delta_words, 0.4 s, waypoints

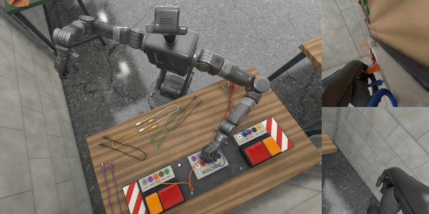R -549 740 447, 0 100 0, -72 0 -70, 15, tips 17 26 106, 17 68 108, 6 43 74, -10 40 67, -22 39 60. L 240 887 -47, 6 37 -93, 100 4 8, 0, tips 17 -36 105, 19 -58 108, 6 -44 64, -10 -41 58, -21 -40 52. Base. Camera 1781, -3 95 31, 100 4 0

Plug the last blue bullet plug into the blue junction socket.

R away 1 tipaway 0 close 1t500500500i500500499m500500499r500500500l501500499 L right 1 down 17 tipaway 1 tipleft 7t505475481i506527479m500499499r499498498l500499499 B500500500
